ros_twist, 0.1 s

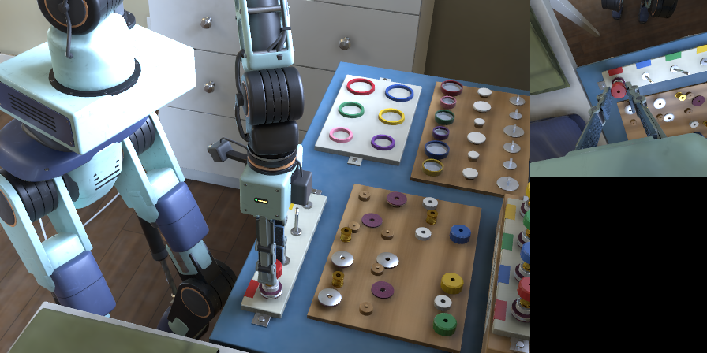R 451 -62 78, 0 0 -100, -37 93 0, 31. Base. Camera 949 -699 873, -49 61 -62, 78 63 0

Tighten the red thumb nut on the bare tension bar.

twist: {linear: {x: 0.000, y: 0.000, z: 0.000}, angular: {x: 0.01, y: -0.01, z: 0.81}}
gripper: {position: 0.046}
cmd_vel: {linear: {x: 0.000, y: 0.000}, angular: {z: 0.00}}
